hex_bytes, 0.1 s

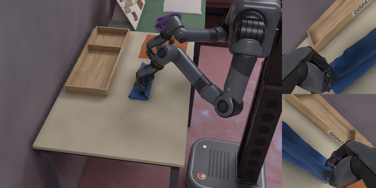R 72 1046 1529, 7 100 4, -98 6 20, 0, tips 18 44 121, 24 58 124, 6 55 123, -13 53 121. L 23 1047 1294, 5 100 -8, 98 -7 -21, 0, tips 18 -44 122, 24 -57 124, 6 -54 124, -13 -51 121. Base. Camera 1120, 0 65 76, 100 0 0

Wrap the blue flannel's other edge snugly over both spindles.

7FD8C77E584C7FC7FDFFF8008008008008008008008008008008008007FC73A7E17A4805806FFA800800800800800800800800800800800800800800800
